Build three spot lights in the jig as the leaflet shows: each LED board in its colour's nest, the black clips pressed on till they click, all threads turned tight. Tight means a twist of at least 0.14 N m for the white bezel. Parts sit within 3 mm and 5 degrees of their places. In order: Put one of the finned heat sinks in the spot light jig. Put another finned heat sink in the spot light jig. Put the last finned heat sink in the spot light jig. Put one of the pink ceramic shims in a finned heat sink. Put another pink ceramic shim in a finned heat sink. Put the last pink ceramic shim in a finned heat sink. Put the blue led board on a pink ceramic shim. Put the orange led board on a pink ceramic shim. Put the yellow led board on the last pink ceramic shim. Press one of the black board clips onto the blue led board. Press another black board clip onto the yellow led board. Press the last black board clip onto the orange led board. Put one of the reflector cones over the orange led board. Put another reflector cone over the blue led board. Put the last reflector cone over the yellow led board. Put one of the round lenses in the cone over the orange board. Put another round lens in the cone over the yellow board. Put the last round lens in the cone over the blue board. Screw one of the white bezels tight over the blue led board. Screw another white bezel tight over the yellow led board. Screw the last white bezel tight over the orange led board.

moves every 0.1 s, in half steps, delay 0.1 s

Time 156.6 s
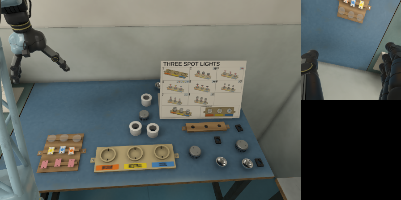C546 R393634419500600500404500472152t500408676i530590678m500590678r470590678e436515324

hold
B502500494
B505500480
R503500503 B510500462
B514499449
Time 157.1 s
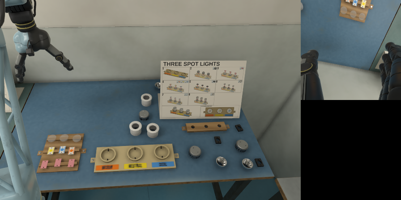C546 R399634422500600500403500476152t500408676i530590678m500590678r470590678e438514325

B515499445
R502500500 B513499451
B510500465
R499498498 B505500483
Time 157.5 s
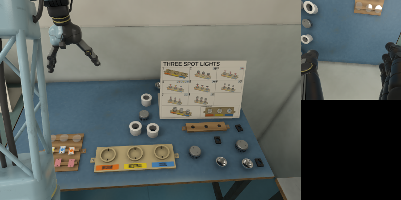C546 R425634434500600499401500490152t500408676i530590678m500590678r470590678e449515332

R494500499
hold
hold
hold
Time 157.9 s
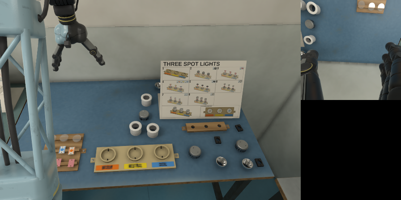C546 R427634435500600500400500491152t500408676i530590678m500590678r470590678e451515333

hold
hold
R517516498500506500500t500503500i500497500m500497500r500497500
R536534497500512500500t500507500i500493500m500493500r500493500
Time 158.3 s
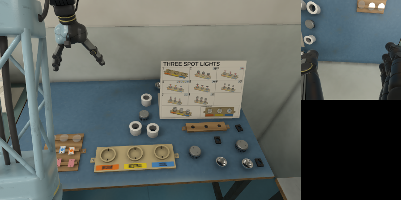C546 R427634435500600500400500492152t500408676i530590678m500590678r470590678e451515333

R561556495500520500500t500510500i500490500m500490500r500490500
R578568493500524500500t500510500i500490500m500490500r500490500
R587578491500528500500t500509499i500490499m500490499r500490499
R591582492500530500500t500508499i500490499m500490499r500490499
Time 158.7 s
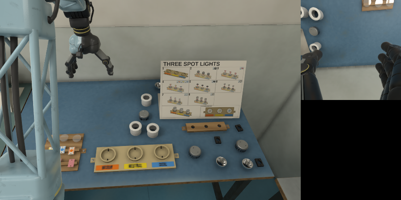C546 R440646434500600499400500506136t500419677i530578679m500578679r470578679e454516335

R591584492500530500500t500507500i500489500m500489500r500489500
R591584492502530500500t500506500i500489500m500489500r500489500
R591584490502530499500t500507500i500489500m500489500r500489500
R591582490500530498500t500508500i500489500m500489500r500489500
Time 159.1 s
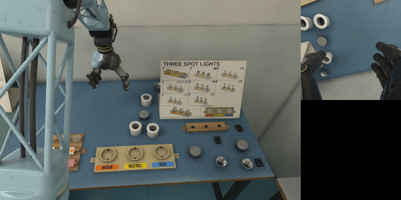C546 R459663432499600500404499528115t500427676i530565678m500565678r470565678e460521341

R589584489500530500500t500508499i500489500m500489500r500489500
R591584490500530500500t500509499i500488500m500488500r500488500
R593584492502530499500t500509500i500488500m500488500r500488500
R590580494502530499500t500510500i500495500m500495500r500495500
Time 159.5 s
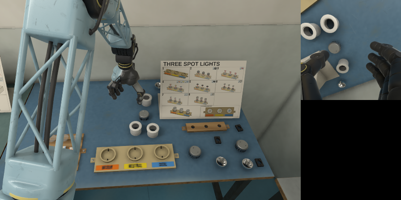C546 R478681430499600499412500548092t500436676i530551678m500551678r470551678e467528349

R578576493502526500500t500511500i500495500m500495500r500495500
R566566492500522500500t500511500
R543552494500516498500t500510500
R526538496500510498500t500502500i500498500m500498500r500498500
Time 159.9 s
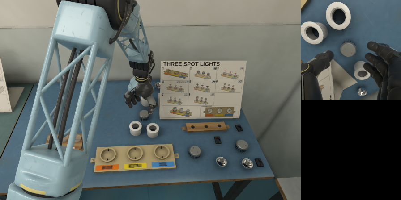C546 R493696429499600499423500563075t500447676i530545678m500545678r470545678e475537356

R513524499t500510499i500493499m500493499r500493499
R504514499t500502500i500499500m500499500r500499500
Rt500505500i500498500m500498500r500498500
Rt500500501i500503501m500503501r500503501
